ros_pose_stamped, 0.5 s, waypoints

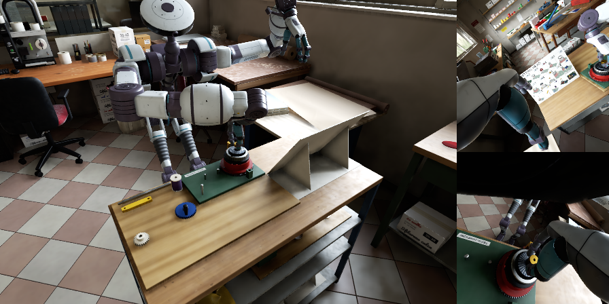R 661 70 151, 2 0 -100, -99 15 -2, 18, tips 21 36 153, 33 73 155, 9 76 155. L 477 485 423, 0 0 -100, -100 0 0, 119, tips 21 14 152, 30 -130 154, 6 -130 154. Base. Camera 1467 -424 746, -72 41 -56, 49 87 0
right_pose: {position: {x: 0.6606, y: 0.0700, z: 0.1509}, orientation: {x: -0.650, y: 0.760, z: -0.006, w: 0.005}}
right_gripper: {position: 0.0184}
right_thumb: {thumb_x: 0.0215, thumb_y: 0.0356, thumb_z: 0.1529}
right_index: {index_x: 0.0335, index_y: 0.0732, index_z: 0.1548}
right_middle: {middle_x: 0.0089, middle_y: 0.0756, middle_z: 0.1545}
left_pose: {position: {x: 0.4770, y: 0.4847, z: 0.4228}, orientation: {x: 0.707, y: -0.707, z: 0.000, w: 0.001}}
left_gripper: {position: 0.1190}
left_thumb: {thumb_x: 0.0215, thumb_y: 0.0136, thumb_z: 0.1519}
left_index: {index_x: 0.0299, index_y: -0.1296, index_z: 0.1536}
left_middle: {middle_x: 0.0058, middle_y: -0.1301, middle_z: 0.1545}
base: {forward: 0.0000, left: 0.0000, turn_left: 0.000}

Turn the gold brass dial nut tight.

right_pose: {position: {x: 0.6604, y: 0.0692, z: 0.1509}, orientation: {x: -0.171, y: 0.985, z: -0.002, w: 0.008}}
right_gripper: {position: 0.0027}
right_thumb: {thumb_x: 0.0217, thumb_y: 0.0431, thumb_z: 0.1510}
right_index: {index_x: 0.0324, index_y: 0.0681, index_z: 0.1534}
right_middle: {middle_x: 0.0087, middle_y: 0.0704, middle_z: 0.1526}
left_pose: {position: {x: 0.4766, y: 0.4834, z: 0.4233}, orientation: {x: 0.707, y: -0.707, z: 0.000, w: 0.000}}
